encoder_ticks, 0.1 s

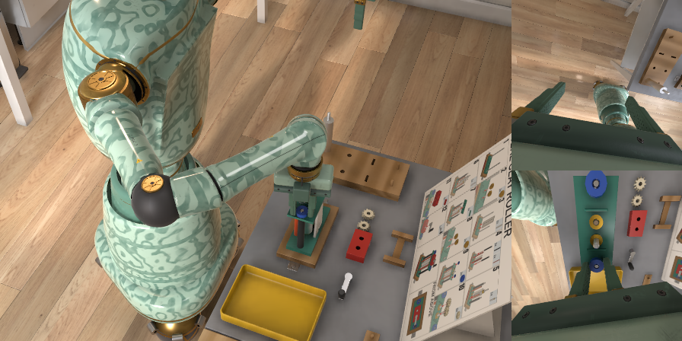R joints 109 49 -90 102 -124 115 -88, 520 -249 157, 1 -1 -100, 98 21 1, 25. L joints 137 54 -107 101 153 -121 86, 489 296 270, 0 0 -100, 0 -100 0, 110. Torso joints 240. Base. Camera 768 -1089 1280, -25 61 -75, 93 37 -2
3283,2605,1025,3206,636,3361,1052,25,3610,2665,828,3196,3791,676,3031,110,240,0,0,2048

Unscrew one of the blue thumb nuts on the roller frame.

3318,2601,977,3201,671,3333,751,15,3610,2664,828,3195,3791,675,3031,110,240,0,0,2048
